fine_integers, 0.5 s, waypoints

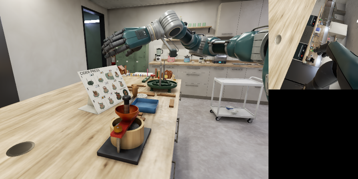R 565 -118 388, 83 -25 -49, 31 95 4, 96, tips 15 -12 123, 21 106 124, 4 106 125, -13 107 122, -28 104 102. Base. Camera 311 424 415, 32 -91 -27, -94 -33 -1
56528,-11786,38753,3500,20603,-1493,9600,1502,-1206,12306,2110,10565,12424,396,10633,12532,-1253,10670,12162,-2815,10438,10222,0,0,0

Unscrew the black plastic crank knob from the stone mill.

52440,-13732,36253,11620,23243,-1751,9600,1492,-1200,12307,2112,10562,12425,393,10631,12533,-1256,10666,12164,-2815,10434,10224,13,12,2
